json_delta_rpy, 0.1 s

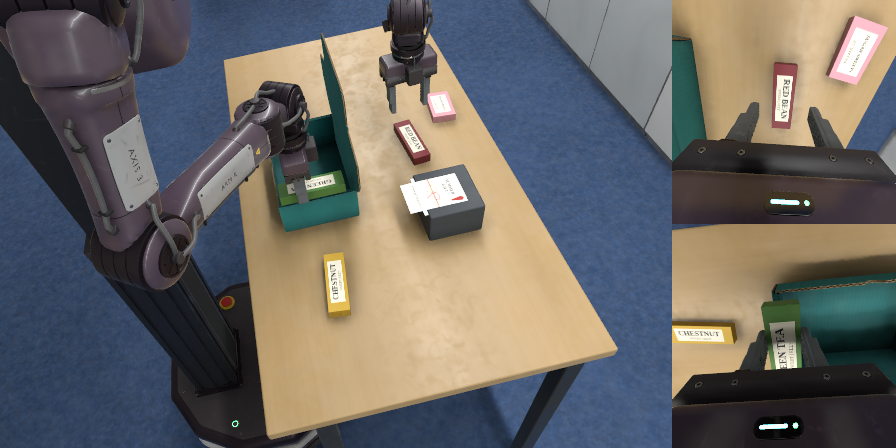R 228 9 111, 0 -1 -100, -1 100 -1, 39. L 498 193 112, 0 0 -100, 100 9 0, 62. Base. Camera 246 -706 860, 3 63 -78, 98 -19 -11

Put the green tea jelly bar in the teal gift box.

{"right": {"position": {"x": 1.2, "y": 12.9, "z": -0.2}, "grip": 0.01}, "left": {"position": {"x": -0.1, "y": 0.3, "z": 0.0}}}
